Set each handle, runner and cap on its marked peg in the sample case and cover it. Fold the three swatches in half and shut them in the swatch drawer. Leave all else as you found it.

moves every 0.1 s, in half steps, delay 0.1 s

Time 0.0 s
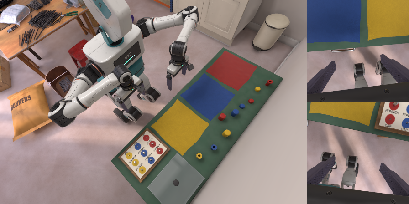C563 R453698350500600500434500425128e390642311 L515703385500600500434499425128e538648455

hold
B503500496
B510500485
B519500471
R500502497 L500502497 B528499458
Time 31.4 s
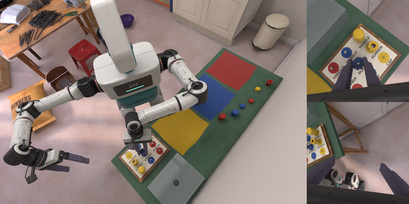C563 R384701266539592493410537477128e322669330 L463717282502594466400500493029e531650332

L500510500
L500510500
L500510500
L500510500
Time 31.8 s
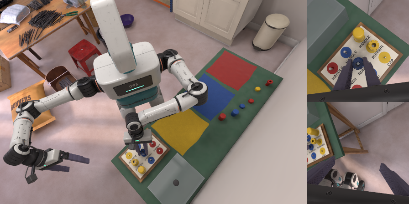C563 R384701266539592493410537477128e322669330 L463719282502594466400500493029e531651332

L500510500
L500508500
L500504500
hold
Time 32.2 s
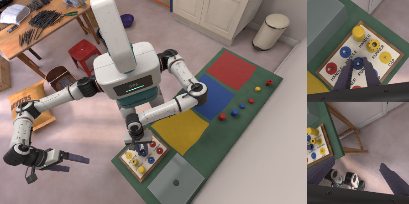C563 R384701266539592493410537476128e322669330 L463720282502594466400500493029e531652332

hold
L500502500500498500519
hold
hold
hold
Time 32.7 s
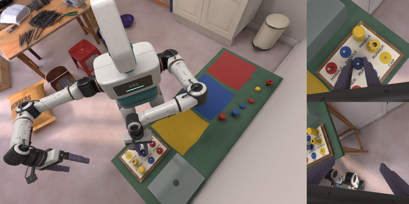C563 R384701266539592493410537476128e322669330 L463720282502594466400500493030e531652332

hold
hold
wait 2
L499482502
L501462504500502500500
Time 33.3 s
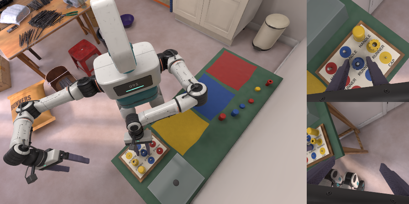C563 R384701266539592493410537477128e322669330 L463720282502594466400500493048e531652332

L501444509
L508434513
L535446525500496500500e531466526
L568466535500490500500
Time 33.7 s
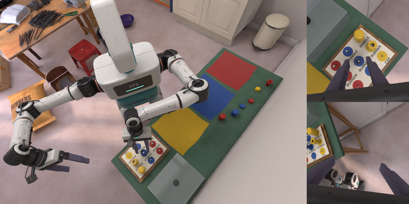C563 R384701266539592493410537476128e322669330 L465707284502594466400500493048e535645336

L586486539500486500500
L590498539501486498500
L590500539501486498500
L590500539502486501500
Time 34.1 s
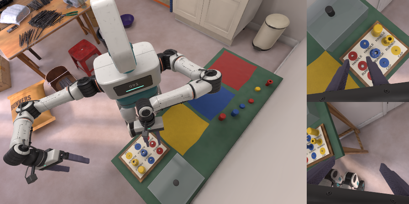C563 R384701266539592493410537476128e322669330 L484705293506594465401500483048e551644346

L592502539502486501500
L592502539501484498500
L592502539501484498500e556508569
L592500539503486499500e554510575
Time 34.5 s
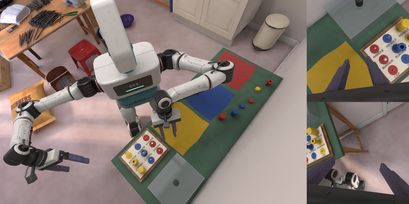C563 R384701266539592493410537476128e322669330 L504705302509594466404500472048e566647361

L591500541503486499500e551518576
L590502541501486498500e546522578
L590502539501486498500e541524581
L592500539500484500500
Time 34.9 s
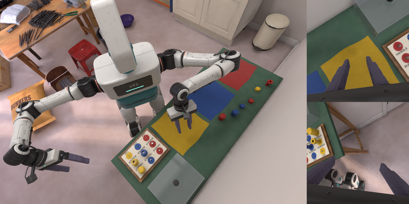C563 R384701266539592493410537476128e322669330 L525705311513594468407500462048e577652379

L592500539500484500500
L590502541503486499500
L590502541503486499500
L592500539501484498500
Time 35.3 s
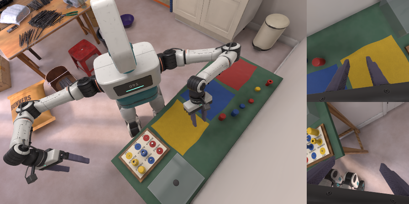C563 R384701266539592493410537476128e322669330 L543705319516594469412500453048e581658393

L592500539501484498500
L590502539501486498500
L592502539501486498500
L592500539500486500500
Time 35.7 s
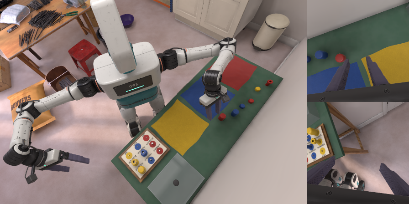C563 R384701266539592493410537476128e322669330 L566706329520594472418500443048e582667414

L590500539500484500500
L588504538501484498500
L586518533501488498500
L579536522501490498500
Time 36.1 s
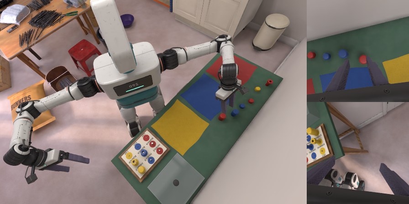C563 R384701266539592493410537477128e322669330 L586706337523594474425500434048e580672424

L556552505
L531562490
L518558485
L511548487
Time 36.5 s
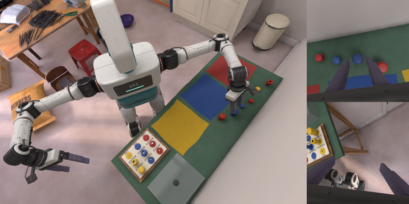C563 R384701266539592493410537477128e322669330 L597718338524594476427501431048e579673427

L508534490
L505524491
L504512495
L500504500
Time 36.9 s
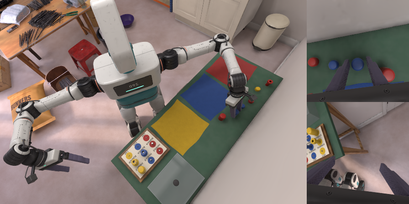C563 R384701266539592493410537477128e322669330 L598725336524594475427501431048e580674426

hold
L500500500
L500500500500500500493
hold
hold
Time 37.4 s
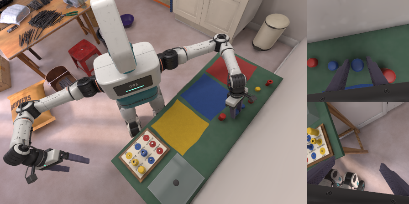C563 R384701266539592493410537476128e322669330 L598726336524594475427501431048e579674427

hold
L500500500500500500493
hold
L500500500500500500493
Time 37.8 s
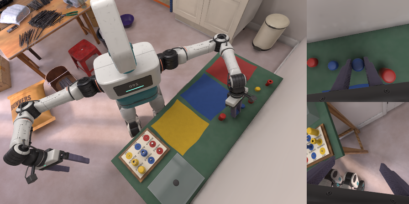C563 R384701266539592493410537476128e322669330 L598726336524594475427501431034e579674427

hold
L500500500500500500493
L500500500500500500504
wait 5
L501482498
L501462498
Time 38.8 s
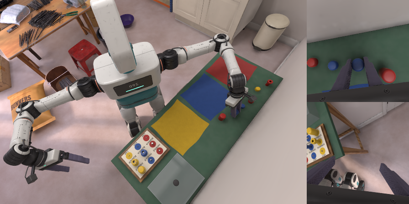C563 R384701266539592493410537477128e322669330 L599724336524594475427501431033e580673426

L498442499
L494428498
L477424487500502500500
L454432475500504500500
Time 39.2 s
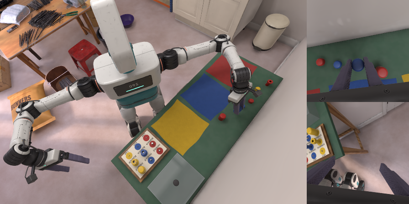C563 R384701266539592493410537477128e322669330 L596709335524594475427500432033e581671422

L433456463500508500500
L417482458500514500500
L411498453500516500500
L409500452499514502500
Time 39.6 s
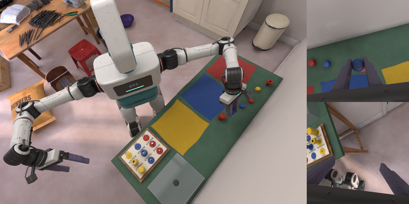C563 R384701266539592493410537477128e322669330 L579703326522594473421501438033e583668411

L409500452499514502500e502478441
L411500453499516502500e497472437
L411500453500516500500
L411500453500516500500
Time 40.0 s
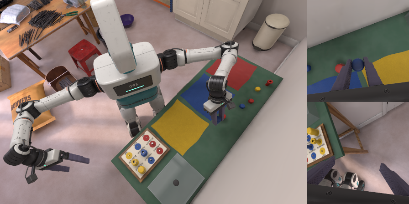C563 R384701266539592493410537477128e322669330 L559703315519594471415501448033e582662396

L411500453499514502500
L411498453499514502500
L411500453499516502500
L411500453500516500500e471476426
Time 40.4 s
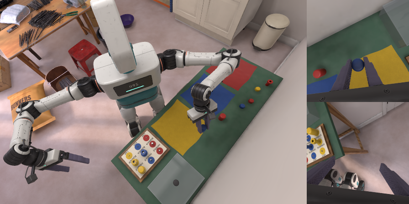C563 R384701266539592493410537477128e322669330 L541703306516594469410501456033e580659383

L411500453498514499500
L410498455497514501500
L411500453499516502500
L409500452499516502500
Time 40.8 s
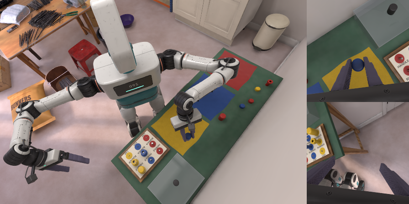C563 R384701266539592493410537477128e322669330 L518703294511594468405500468033e569654361

L409500452500514500500
L411498453498514499500
L413498454497516501500e439488444
L410498455499516502500e435488449
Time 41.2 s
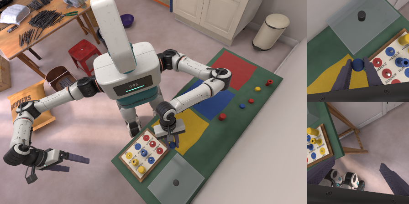C563 R384701266539592493410537477128e322669330 L498703283508594466402501479033e555652346

L410500455499516502500
L412502456498514499500
L423508460498512499500
L438520467497510501500
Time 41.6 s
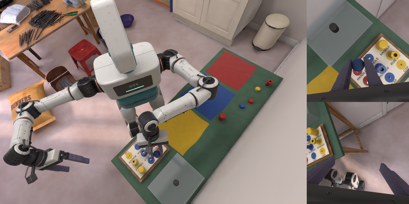C563 R384701266539592493410537477128e322669330 L479704274504594466401501490033e539651336

L463534480
L484542492
L494536498500502500500
L498528499
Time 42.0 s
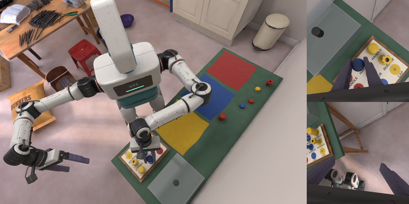C563 R385701266539592493410537476128e322669330 L474712271503594465400500493033e535655333

L500514500
hold
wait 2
L500500500
L500504500
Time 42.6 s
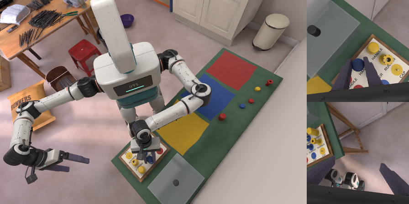C563 R384701266539592493410537477128e322669330 L473714271503594465400500493033e536656333

L500510500
L500510500
L500510500
L500510500
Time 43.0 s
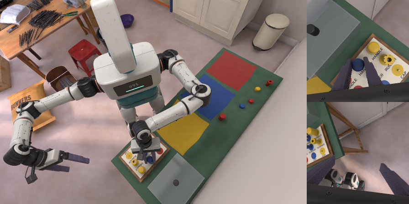C563 R384701266539592493410537477128e322669330 L473716271503594465400500493033e536656333

L501514503
L500500500
hold
hold
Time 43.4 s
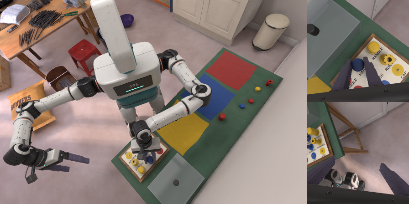C563 R384701266539592493410537477128e322669330 L473716271503594465400500493033e536657333

hold
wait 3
L501500504
L500498506
L501500504
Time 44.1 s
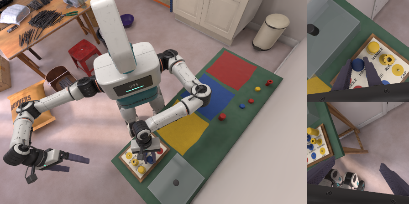C563 R384701266539592493410537477128e322669330 L473716271503594465400500493033e536656333

L499506502
L500510500
L500510500
L501512503
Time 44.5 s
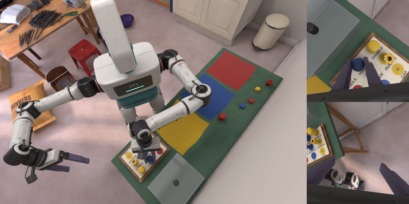C563 R384701266539592493410537477128e322669330 L473717272503594465400500493033e536657333

L499510502
L502510501
L502510501
L502510501
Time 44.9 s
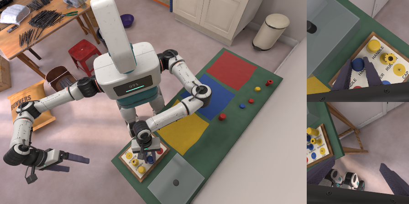C563 R384701266539592493410537477128e322669330 L473719272503594465400500493033e537658332

L499510502
L499508502
hold
hold
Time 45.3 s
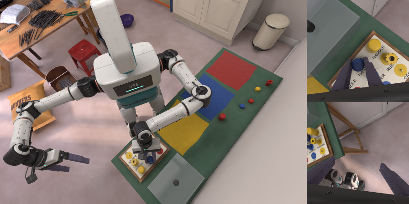C563 R384701266539592493410537476128e322669330 L473721272503594465400500493033e536659332

L502502501500500500515
hold
hold
hold
hold
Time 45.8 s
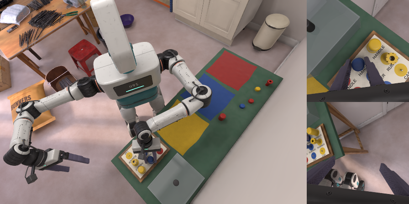C563 R384701266539592493410537477128e322669330 L474721272503594465400500493048e537659333

hold
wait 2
L499484504
L498464506
L501444509
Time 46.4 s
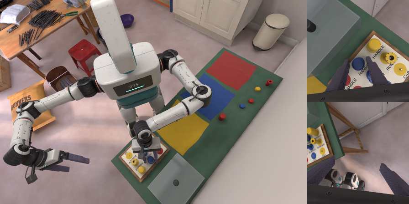C563 R384701266539592493410537477128e322669330 L473717272503594465400500493048e537657333

L507434515500498500500
L532444529500494500500
L559464542500490500500
L578484549500488500500
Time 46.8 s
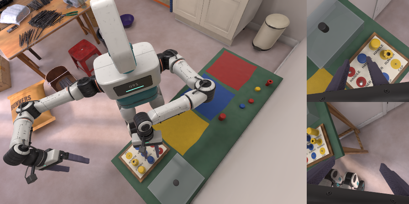C563 R384701266539592493410537476128e322669330 L480705279504593465401500489048e543651338

L584498551502488501500
L584502551502486501500
L584502551502484501500
L584502551502486501500
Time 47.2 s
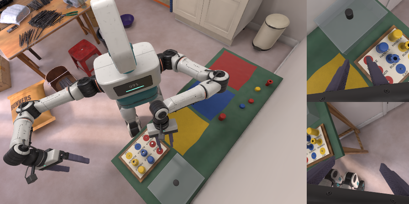C563 R384701266539592493410537476128e322669330 L499705290507593465402499478048e559653350

L585504552503486499500
L585504554503486499500
L583502553501486498500
L584502551501486498500e546512578
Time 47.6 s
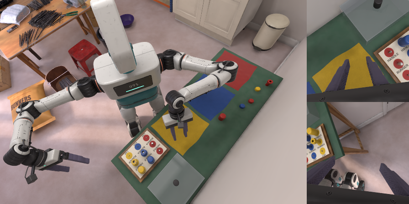C563 R384701266539592493410537476128e322669330 L518706302511594466405499468048e572656366

L584502551502486501500e539510582
L584502551502486501500
L584502551503486499500
L584502551503484499500
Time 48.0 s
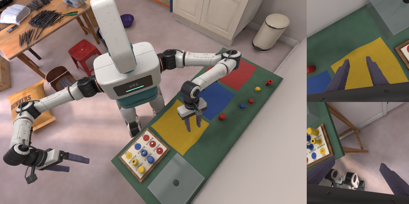C563 R384701266539592493410537476128e322669330 L537706314514594468409499458048e580660385

L583502553502484501500
L585502554500486500500
L585502552501486498500
L584502551503486499500
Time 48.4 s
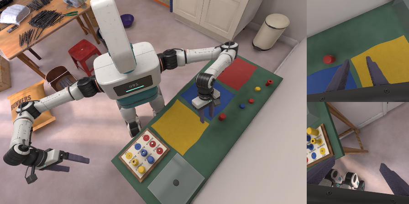C563 R384701266539592493410537476128e322669330 L555706326517594470414499448048e583666405

L582504549503486499500
L581518542501488498500
L572536530500490500500
L550554509500494500500
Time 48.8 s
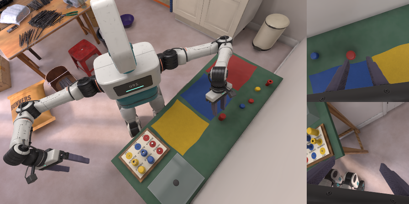C563 R384701266539592493410537476128e322669330 L573711335519594472420499441048e581671421

L529562491
L516558485
L511548487
L506536489
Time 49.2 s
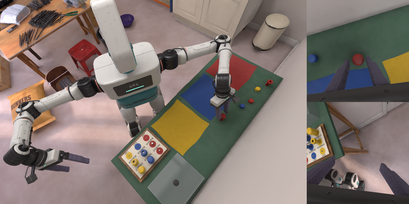C563 R384701266539592493410537477128e322669330 L578723332520594473420500440048e581673423

L503524491
L501512496
L500504500
L500500500
